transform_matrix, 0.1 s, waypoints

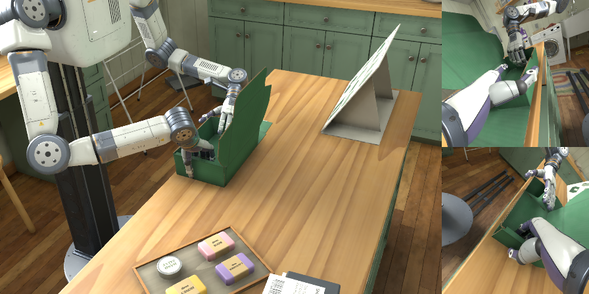R 409 -53 824, 1 -12 -99, -5 99 -12, 19, tips 15 32 124, 21 66 125, 4 66 125, -12 65 122, -27 63 109. L 388 169 812, -5 -51 -86, -43 79 -44, 75, tips 91 -59 83, 27 -143 97, 4 -155 100, -18 -145 97, -40 -123 86. Base. Camera 996 -985 1624, -39 74 -55, 89 45 -3
right matrix: -0.999 -0.049 0.006 0.409 -0.049 0.991 -0.122 -0.053 0.000 -0.123 -0.992 0.824; gripper: 0.019; thumb: 0.015 0.032 0.124; index: 0.021 0.066 0.125; middle: 0.004 0.066 0.125; ring: -0.012 0.065 0.122; little: -0.027 0.063 0.109
left matrix: -0.901 -0.430 -0.050 0.388 -0.346 0.786 -0.512 0.169 0.260 -0.444 -0.858 0.812; gripper: 0.075; thumb: 0.091 -0.059 0.083; index: 0.027 -0.143 0.097; middle: 0.004 -0.155 0.100; ring: -0.018 -0.145 0.097; little: -0.040 -0.123 0.086
base: 0.000 0.000 0.000

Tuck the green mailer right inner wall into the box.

right matrix: -0.999 -0.048 0.006 0.409 -0.049 0.992 -0.119 -0.053 -0.001 -0.119 -0.993 0.824; gripper: 0.007; thumb: 0.017 0.045 0.120; index: 0.021 0.058 0.123; middle: 0.004 0.062 0.124; ring: -0.012 0.063 0.121
left matrix: -0.902 -0.430 -0.048 0.388 -0.348 0.787 -0.510 0.169 0.257 -0.443 -0.859 0.813; index: 0.027 -0.145 0.096; middle: 0.004 -0.154 0.102; little: -0.040 -0.125 0.083
base: 0.000 -0.001 0.000
